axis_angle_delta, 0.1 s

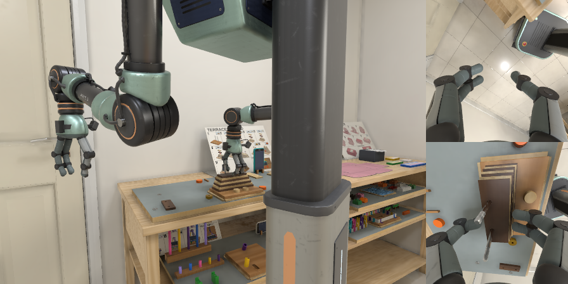R 309 -354 94, 9 -4 -99, -91 40 -10, 47, tips 0 -33 129, 12 31 131, -12 31 131. L 436 199 191, 0 0 -100, -96 -27 0, 48, tips 0 33 146, 12 -32 146, -12 -32 146. Base. Camera -258 481 326, 62 -78 -10, -78 -62 -2

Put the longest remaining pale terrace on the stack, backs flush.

right position: 0.0 -0.2 3.6; rotation: 0.07 0.11 -0.99 0.5; gripper: 4.7; thumb: 0.0 0.0 0.1; index: 0.0 0.0 0.0; middle: 0.0 0.1 0.0
left position: 0.0 0.0 0.0; gripper: 4.9; thumb: 0.0 0.0 -0.1; index: 0.0 0.0 0.0; middle: 0.0 0.0 0.0
base: 0.0 0.0 0.0
